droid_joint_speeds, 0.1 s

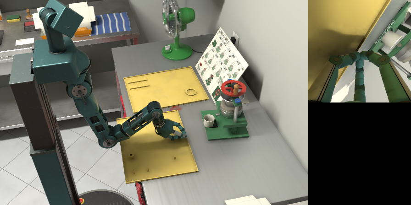R joints -1 7 117 0 -112 2, 534 0 32, 79 -2 -61, 61 -2 79, 0, tips 0 -7 153, 7 4 153, -7 4 153. Torso joints 661. Base. Camera 178 -1266 1356, 13 75 -64, 98 -20 -4

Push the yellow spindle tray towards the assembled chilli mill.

[-0.01, 0.04, -0.05, -0.02, -0.04, -0.01, 1.00, 0.000, 0.000, 0.000, 0.000, 0.000, 0.000, 0.000, 0.000, 0.000, 0.000, 0.000, 0.000, 0.00]
